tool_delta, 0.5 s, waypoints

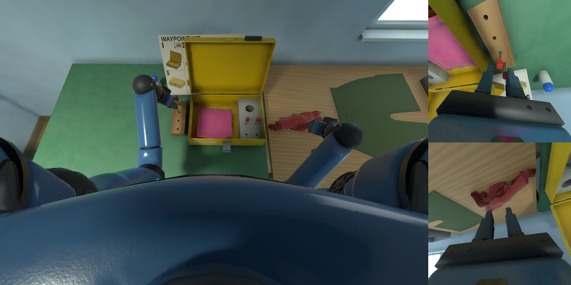R 422 635 314, 17 83 53, -95 0 30, 28. L -204 686 463, 17 94 30, -87 0 50, 30. Base. Head 0 69. Camera 834, 0 93 36, 100 0 0

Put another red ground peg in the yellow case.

R500500500 L500501555500501501500 B500500500
